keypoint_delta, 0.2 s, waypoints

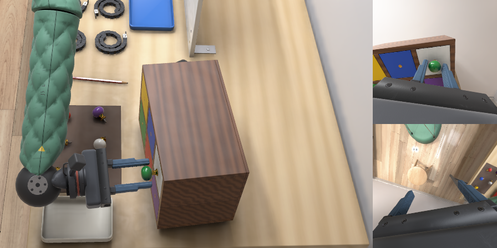R -582 822 759, 0 100 0, 79 0 61, 110. L 25 1057 663, 98 0 18, 17 35 -92, 36. Camera 1222, 8 80 60, 99 -10 0

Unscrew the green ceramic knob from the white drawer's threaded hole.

R500500500500500500500500500 L501498500499488507501517493
